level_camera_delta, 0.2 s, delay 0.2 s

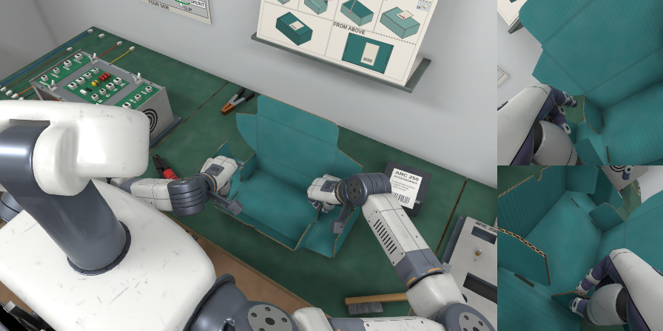R 153 859 561, 12 98 16, -81 0 59, 0, tips 15 43 124, 17 54 125, 6 45 63, -10 42 56, -22 42 51. L -80 786 599, 13 94 31, -40 34 -85, 71, tips 15 12 123, 15 -104 124, 6 -43 74, -10 -40 66, -22 -39 60. Base. Camera 913, -4 77 64, 100 5 0

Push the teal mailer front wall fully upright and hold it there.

R500502500499500500500t504528487i505473486m500500500r500501500l501500500 L496502497502485498500t500499500i500498499m500500500r500500500l500500501 B500500500
